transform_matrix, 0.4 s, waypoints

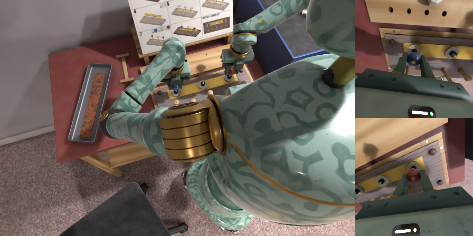R 392 -31 82, 1 0 -100, -10 -99 0, 33. L 378 210 81, -1 1 -100, -10 -100 -1, 33. Base. Camera -84 284 865, 38 -6 -92, -22 -98 -3
right matrix: 0.995 -0.104 0.007 0.392 -0.104 -0.995 0.003 -0.031 0.006 -0.003 -1.000 0.082; gripper: 0.033
left matrix: 0.995 -0.099 -0.005 0.378 -0.099 -0.995 0.006 0.210 -0.006 -0.005 -1.000 0.081; gripper: 0.033
base: 0.000 0.000 0.000

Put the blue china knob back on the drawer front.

right matrix: 0.995 -0.103 0.007 0.391 -0.103 -0.995 0.003 -0.031 0.006 -0.003 -1.000 0.076; gripper: 0.000
left matrix: 0.995 -0.099 -0.006 0.378 -0.099 -0.995 0.006 0.209 -0.006 -0.005 -1.000 0.075; gripper: 0.023
